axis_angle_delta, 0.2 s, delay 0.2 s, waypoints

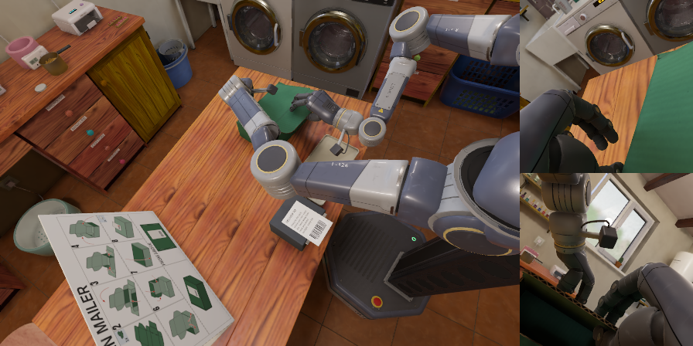R 521 16 959, 79 3 -61, 61 2 79, 2, tips 15 40 123, 23 57 125, 6 57 125, -10 43 56, -22 42 51. L 712 37 902, 12 -13 -98, -66 73 -18, 20, tips 16 -29 125, 23 -63 125, 7 -64 125, -10 -40 66, -22 -39 60. Base. Camera 200 472 1550, 39 -31 -87, -75 -65 -10

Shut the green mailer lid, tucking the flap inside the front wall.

right position: 1.1 0.0 -1.2; rotation: 0.33 0.92 -0.21 0.6; gripper: 0.0; thumb: 0.0 0.1 0.0; index: 0.0 0.0 -0.1; middle: 0.0 -0.2 0.0; ring: 0.0 0.0 0.0; little: 0.0 0.0 0.0
left position: -0.4 -0.1 -0.4; rotation: -0.11 0.91 0.41 0.3; gripper: 2.7; thumb: 0.8 0.9 0.1; index: 0.0 0.0 0.0; ring: 0.0 0.0 -0.1; little: 0.0 0.0 0.0
base: -0.1 0.0 0.0
